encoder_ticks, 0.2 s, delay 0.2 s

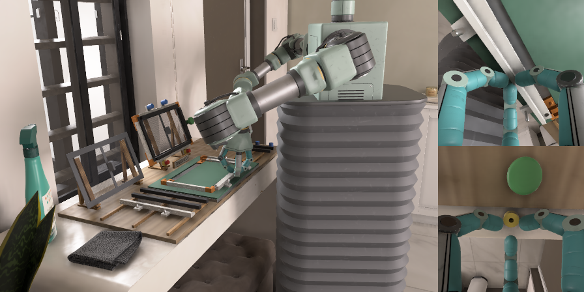R joints 93 84 -126 107 -111 62 -126, 338 -478 18, 4 12 -99, 65 -76 -7, 24, tips 0 -20 133, 18 10 133, -18 10 133. L joints 67 21 -96 126 -155 106 50, 340 17 42, 9 -10 -99, 92 -38 12, 8, tips 0 15 133, 10 -7 133, -8 -6 134. Torso joints 396. Base. Camera 277 1267 504, 9 -96 -28, -100 -8 -3
3106,3006,610,3261,788,2755,620,24,0,-20,133,18,10,133,-18,10,133,2815,2284,961,3479,280,3254,2612,8,0,15,133,10,-7,133,-8,-6,134,396,0,0,2048

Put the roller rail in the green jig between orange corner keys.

3106,3006,610,3261,788,2755,620,24,0,-20,132,17,10,132,-18,10,133,2843,2263,969,3451,322,3280,2595,0,0,9,130,3,-2,128,-2,-1,128,396,0,0,2048
